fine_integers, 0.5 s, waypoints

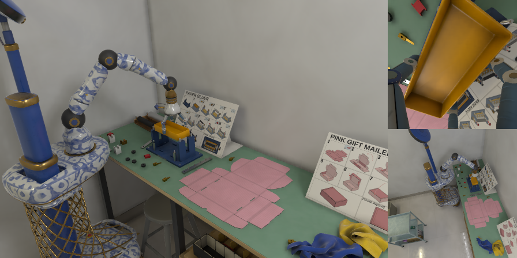R 442 -320 152, 0 0 -100, 97 -25 0, 115, tips 0 -67 147, 55 34 147, -55 34 146. Base. Camera -867 -1330 915, 75 50 -43, 53 -84 -6
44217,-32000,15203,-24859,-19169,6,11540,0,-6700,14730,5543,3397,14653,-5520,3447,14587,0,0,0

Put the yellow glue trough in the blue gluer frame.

44104,-31976,7810,-24895,-19040,51,10064,0,-5414,14842,5577,2638,14707,-5536,2744,14604,5,-13,0
